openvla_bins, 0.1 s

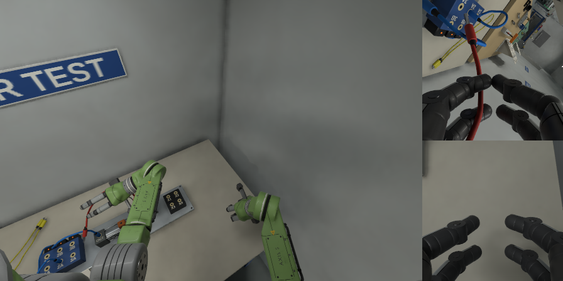R 110 278 762, -20 34 92, 88 -35 32, 26, tips 18 -21 146, 18 21 146, -18 21 146, -18 -20 146. L -426 243 649, -86 50 -9, 8 -5 -100, 0, tips 18 6 147, 18 -9 147, -18 -8 147, -18 12 146. Base. Camera 869, 0 -68 -73

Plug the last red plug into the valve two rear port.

128 128 128 128 128 128 52 128 128 128 128 128 128 128 128 128 128 128 128 140 127 131 116 142 133 0 128 127 128 128 129 128 128 130 128 128 127 128 128 128 128
